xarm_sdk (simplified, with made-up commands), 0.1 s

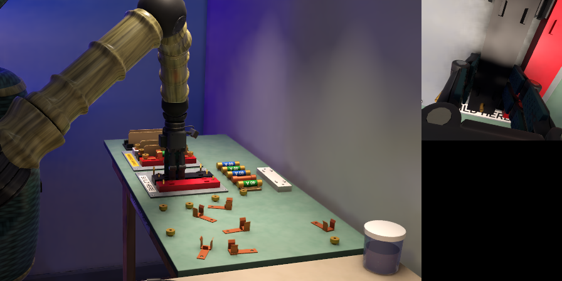R 657 243 32, 1 -1 -100, -12 -99 1, 46. Base. Camera -19 -1398 621, 42 87 -26, 90 -43 3
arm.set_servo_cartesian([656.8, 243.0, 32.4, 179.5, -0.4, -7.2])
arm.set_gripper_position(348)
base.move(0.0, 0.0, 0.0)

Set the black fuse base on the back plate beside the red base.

arm.set_servo_cartesian([656.6, 243.9, 32.2, 179.5, -0.4, -7.2])
arm.set_gripper_position(425)
base.move(0.1, 0.0, 0.0)
